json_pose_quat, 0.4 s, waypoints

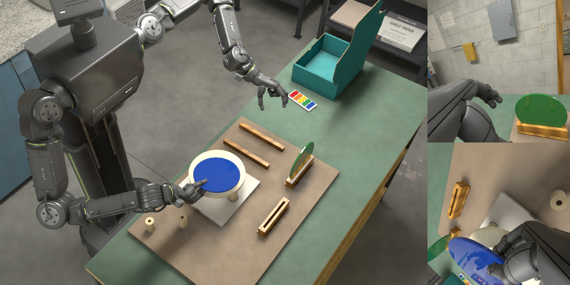R 468 11 1016, 17 98 3, 15 1 -99, 0, tips 13 31 104, 19 44 104, 5 44 105, -9 36 47, -18 35 43. L 476 369 1074, 48 -29 -83, -78 -58 -25, 61, tips 13 -2 105, 20 -76 105, 6 -76 105, -8 -34 55, -18 -33 50. Base. Camera 992 -566 2205, -40 48 -78, 78 62 -2
{"right": {"position": [0.468, 0.011, 1.016], "rotation": [0.710, -0.695, 0.009, -0.113], "gripper": 0.000, "thumb": [0.013, 0.031, 0.104], "index": [0.019, 0.044, 0.104], "middle": [0.005, 0.044, 0.105], "ring": [-0.009, 0.036, 0.047], "little": [-0.018, 0.035, 0.043]}, "left": {"position": [0.476, 0.369, 1.074], "rotation": [0.013, 0.838, -0.460, 0.292], "gripper": 0.061, "thumb": [0.013, -0.002, 0.105], "index": [0.020, -0.076, 0.105], "middle": [0.006, -0.076, 0.105], "ring": [-0.008, -0.034, 0.055], "little": [-0.018, -0.033, 0.050]}, "base": [0.000, 0.000, 0.000]}

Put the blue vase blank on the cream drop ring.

{"right": {"position": [0.417, -0.010, 0.986], "rotation": [0.737, -0.665, 0.082, -0.094], "thumb": [0.016, 0.064, 0.085], "index": [0.016, 0.030, 0.097], "middle": [0.003, 0.028, 0.096]}, "left": {"index": [0.020, -0.077, 0.105], "ring": [-0.008, -0.034, 0.054]}}
